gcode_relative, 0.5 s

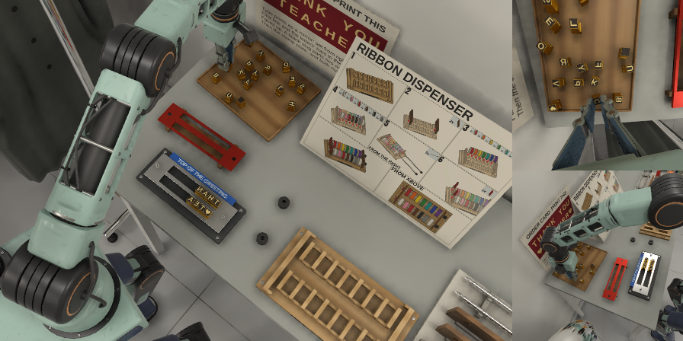R 587 338 42, 0 0 -100, -90 -43 0, 14. Camera 171 -299 1129, 25 30 -92, 81 -59 3

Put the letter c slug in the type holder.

G91 G1 X-33.6 Y-28.1 Z50.6 A0.0 B-0.1 C-1.0 S8.3
